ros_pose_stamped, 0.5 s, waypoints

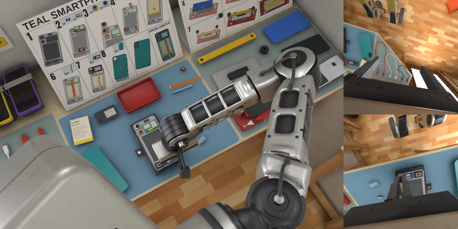R 300 -191 49, 0 0 -100, 8 100 0, 9. L 319 248 288, 0 0 -100, 0 100 0, 110. Base. Camera 72 -38 981, 33 -21 -92, -54 -84 0
right_pose: {position: {x: 0.2998, y: -0.1908, z: 0.0485}, orientation: {x: -0.038, y: -0.999, z: 0.001, w: 0.000}}
right_gripper: {position: 0.0090}
left_pose: {position: {x: 0.3190, y: 0.2477, z: 0.2880}, orientation: {x: 0.000, y: 1.000, z: 0.000, w: 0.000}}
left_gripper: {position: 0.1100}
base: {forward: 0.0000, left: 0.0000, turn_left: 0.000}

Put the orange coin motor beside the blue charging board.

right_pose: {position: {x: 0.2994, y: -0.1902, z: 0.0421}, orientation: {x: -0.035, y: -0.999, z: 0.000, w: -0.001}}
right_gripper: {position: 0.0071}
left_pose: {position: {x: 0.3188, y: 0.2475, z: 0.2880}, orientation: {x: 0.000, y: 1.000, z: 0.000, w: 0.000}}
base: {forward: -0.0002, left: 0.0001, turn_left: 0.000}
